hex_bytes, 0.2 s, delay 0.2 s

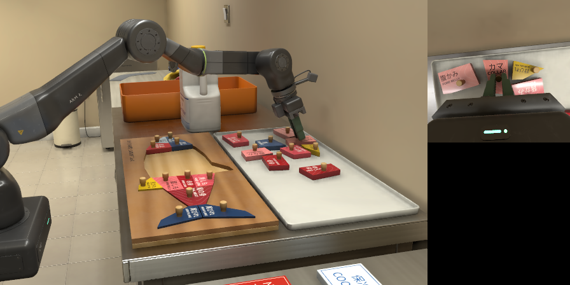R 239 378 1278, 35 93 7, 21 0 -98, 12. Base. Camera 417, -1 30 95, 100 2 0

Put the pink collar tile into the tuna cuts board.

70380D66D800800800FEF800800800
